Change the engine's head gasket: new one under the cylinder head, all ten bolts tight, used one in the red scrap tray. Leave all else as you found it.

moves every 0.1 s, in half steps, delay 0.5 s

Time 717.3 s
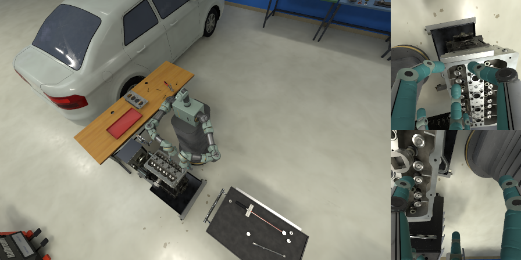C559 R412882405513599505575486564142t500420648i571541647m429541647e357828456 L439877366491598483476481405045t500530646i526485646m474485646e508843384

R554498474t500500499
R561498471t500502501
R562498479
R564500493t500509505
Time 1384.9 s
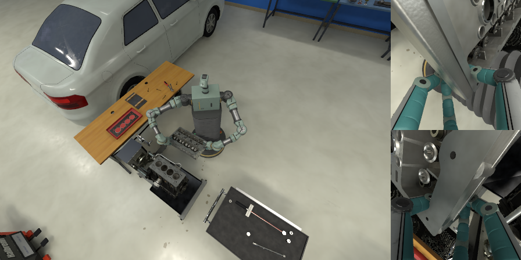C559 R391906453515592537443538428025t500469644i513510649m506514642e360825495 L489911441452576543439436546025t500522643i501485644m495477641e579845449

R501444492512500483500 L501430490
R501442494 L503434492
R502442496 L503436494
R502442498 L504438496499496510500
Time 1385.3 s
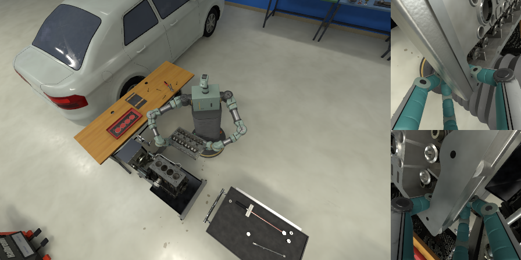C559 R390905451520589541444545430026t500469644i512511649m506515642e361825492 L488907439450575544438434542025t500523643i501485644m495477641e578843448

R502444500507500489500 L503438494
R502444500 L503438494
R502442498 L503438494
R502442498 L504440496499496512500
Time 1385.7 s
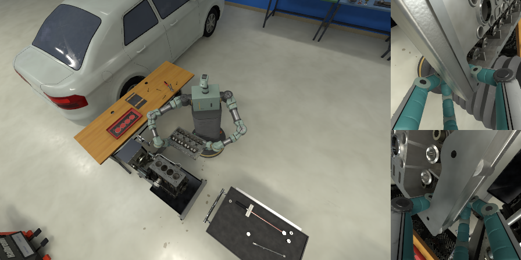C559 R389902449524587544446549432027t500469644i512512649m506516642e362824490 L487903438450574545437433540025t500523644i501485644m495477641e578841448

R502442498 L504440496
R502442498507500489500 L506440495
R502442498505500491500 L505440493499496510500
R502442498 L505438493
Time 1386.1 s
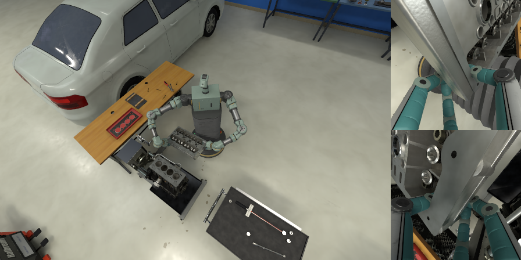C559 R389900449524587544446549432028t500469644i512512649m506516642e361823491 L487901438450574545437434540025t500523644i501485644m495477641e578840448

R502442500 L505438493
R502444500 L505438493499496510500
R502442498 L505438493
R502442498 L506438495
